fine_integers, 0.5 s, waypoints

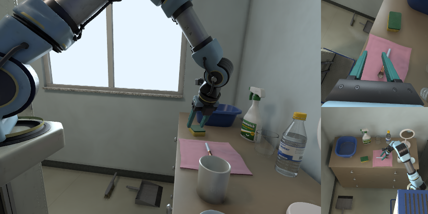R 513 -546 123, 50 15 -85, 29 -96 0, 44. Camera -91 -477 328, 97 12 -23, 14 -99 4
51327,-54625,12345,-29164,-4330,-8266,4400

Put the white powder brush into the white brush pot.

48027,-60936,5656,-29916,104,-9392,4400
